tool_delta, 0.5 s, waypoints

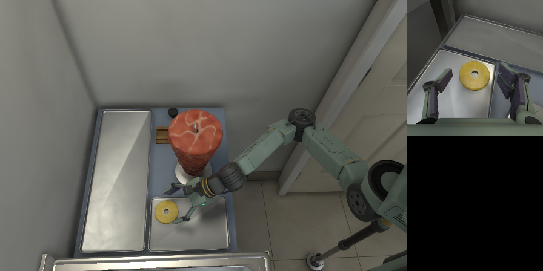R -62 1029 381, -75 64 -17, -30 -10 95, 92. Base. Camera 1089, 4 84 54, 100 -4 0

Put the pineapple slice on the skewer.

R492499534 B500500500
